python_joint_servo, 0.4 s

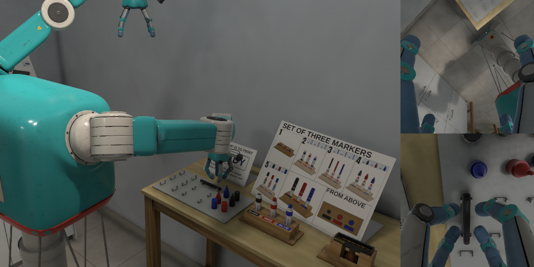R joints 72 33 -75 52 84 -77 -97, 587 -235 69, -1 0 -100, -63 78 0, 28, tips 0 -21 123, 21 0 124, 0 21 123, -21 0 123. L joints 139 13 -136 18 -12 116 -61, 476 51 578, 0 0 -100, 0 -100 0, 126, tips 0 73 123, 73 0 123, 0 -73 123, -73 0 123. Torso joints 493. Base. Camera -488 -851 751, 77 51 -38, 56 -83 3
right.servo_j([1.254, 0.574, -1.309, 0.904, 1.473, -1.346, -1.684])
right.gripper.move(0.028)
right.move_thumb(0.000, -0.021, 0.123)
right.move_index(0.021, 0.000, 0.124)
right.move_middle(0.000, 0.021, 0.123)
right.move_ring(-0.021, 0.000, 0.123)
left.servo_j([2.427, 0.222, -2.382, 0.306, -0.206, 2.031, -1.063])
left.gripper.move(0.126)
left.move_thumb(0.000, 0.073, 0.123)
left.move_index(0.073, 0.000, 0.123)
left.move_middle(0.000, -0.073, 0.123)
left.move_ring(-0.073, 0.000, 0.123)
torso.move(0.493)
base.move(0.000, 0.000, 0.000)

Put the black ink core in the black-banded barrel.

right.servo_j([1.216, 0.524, -1.312, 0.824, 1.452, -1.300, -1.722])
right.gripper.move(0.026)
right.move_thumb(0.000, -0.020, 0.123)
right.move_index(0.019, 0.000, 0.123)
right.move_middle(0.000, 0.020, 0.123)
right.move_ring(-0.020, 0.000, 0.123)
left.servo_j([2.428, 0.222, -2.382, 0.308, -0.205, 2.030, -1.063])
